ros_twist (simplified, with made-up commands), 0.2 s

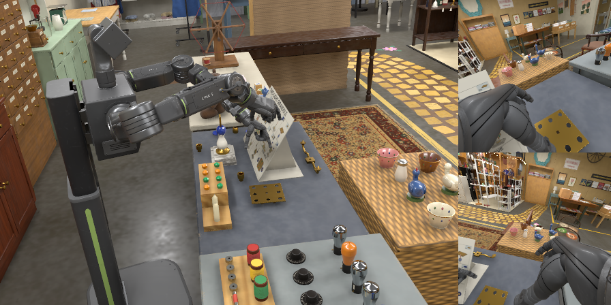R 501 -361 398, 21 44 -87, 90 -44 0, 53, tips 12 -5 104, 12 84 105, 5 37 62, -8 34 55, -18 33 50. L 549 -169 200, -17 -42 -89, -93 36 1, 55, tips 12 7 104, 12 -85 105, 5 -37 62, -9 -34 56, -18 -33 50. Base. Camera -21 -1568 961, 27 84 -46, 94 -34 -7

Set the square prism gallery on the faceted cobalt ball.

right_twist: {linear: {x: 0.000, y: -0.002, z: 0.000}, angular: {x: 0.00, y: 0.00, z: 0.00}}
right_gripper: {position: 0.053}
right_thumb: {thumb_x: 0.000, thumb_y: 0.000, thumb_z: 0.000}
right_index: {index_x: 0.000, index_y: 0.000, index_z: 0.000}
right_middle: {middle_x: 0.000, middle_y: 0.000, middle_z: 0.000}
right_ring: {ring_x: 0.000, ring_y: 0.000, ring_z: 0.000}
right_little: {little_x: 0.000, little_y: 0.000, little_z: 0.000}
left_twist: {linear: {x: 0.010, y: -0.110, z: -0.212}, angular: {x: 0.01, y: 0.01, z: 0.14}}
left_gripper: {position: 0.055}
left_thumb: {thumb_x: 0.000, thumb_y: 0.000, thumb_z: 0.000}
left_index: {index_x: 0.000, index_y: 0.000, index_z: 0.000}
left_middle: {middle_x: 0.000, middle_y: 0.000, middle_z: 0.000}
left_ring: {ring_x: 0.000, ring_y: 0.000, ring_z: 0.000}
left_little: {little_x: 0.000, little_y: 0.000, little_z: 0.000}
cmd_vel: {linear: {x: 0.000, y: 0.000}, angular: {z: 0.00}}
